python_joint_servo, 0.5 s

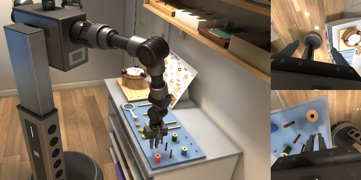R joints 49 104 -127 101 -13 -2 -149, 55 -662 64, 0 0 -100, -78 63 0, 16. L joints 143 31 -117 122 -69 39 -158, 420 220 499, 0 0 -100, 42 -91 0, 110. Torso joints 843. Base. Camera -809 -1058 930, 74 45 -50, 54 -84 5
right.servo_j([0.857, 1.811, -2.220, 1.768, -0.220, -0.038, -2.604])
right.gripper.move(0.016)
left.servo_j([2.502, 0.542, -2.043, 2.126, -1.200, 0.689, -2.752])
left.gripper.move(0.110)
torso.move(0.843)
base.move(0.000, 0.000, 0.000)

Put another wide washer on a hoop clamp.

right.servo_j([0.906, 1.786, -1.906, 2.016, -0.596, -0.240, -2.391])
right.gripper.move(0.000)
left.servo_j([2.498, 0.546, -2.043, 2.134, -1.197, 0.680, -2.747])
torso.move(0.847)
